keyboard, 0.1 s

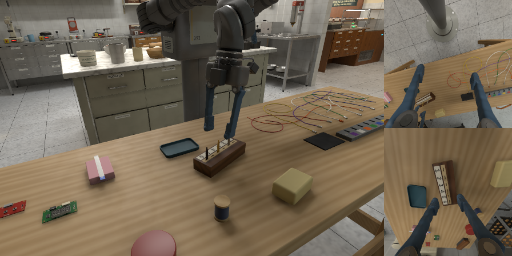R 63 264 527, -12 99 -13, 72 0 -69, 50. L 173 93 947, 0 100 0, 100 0 5, 124. Camera 1217, -1 44 90, 100 3 0

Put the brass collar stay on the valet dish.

R> f2 x30
